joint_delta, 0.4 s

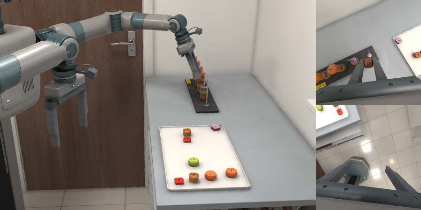R joints 107 44 -87 121 -72 96 -101, 486 -190 1075, 0 0 -100, 0 -100 0, 128. L joints 105 83 -101 92 -96 71 20, 594 660 990, 40 6 -91, 17 -98 1, 32. Torso joints 674. Base. Camera 1161 -1058 1644, -37 83 -41, 91 41 0

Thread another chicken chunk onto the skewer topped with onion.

R501500501499502501500500 L547472462390469525581498 T499 B500500500
